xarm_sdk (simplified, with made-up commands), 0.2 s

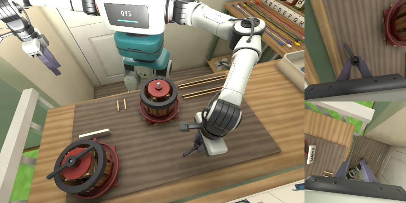R 398 -301 219, 0 0 -100, -79 -62 0, 46. L 557 413 107, 1 1 -100, -91 -42 -1, 29. Base. Camera 737 302 664, -51 -19 -84, -27 96 -5
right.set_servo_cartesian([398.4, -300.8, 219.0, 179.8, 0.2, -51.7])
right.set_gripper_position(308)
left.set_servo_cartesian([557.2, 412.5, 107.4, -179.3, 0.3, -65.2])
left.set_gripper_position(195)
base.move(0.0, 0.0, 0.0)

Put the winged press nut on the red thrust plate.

right.set_servo_cartesian([398.3, -301.0, 219.2, 179.9, 0.1, -51.7])
left.set_servo_cartesian([523.1, 374.2, 149.4, -179.9, -0.1, -60.2])
left.set_gripper_position(127)
